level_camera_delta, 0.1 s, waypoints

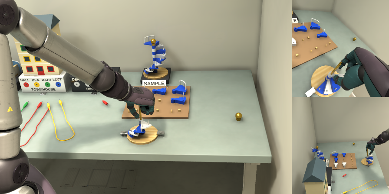R -67 653 1033, -2 97 23, 93 -6 36, 10, tips 15 29 124, 15 65 125, 6 44 69, -10 41 62, -22 40 57. Base. Camera 1549, -4 50 87, 100 8 0

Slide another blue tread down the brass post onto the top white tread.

R505436493500491500501t500500500i500499500m500499504r500500503l501500502 B500500500
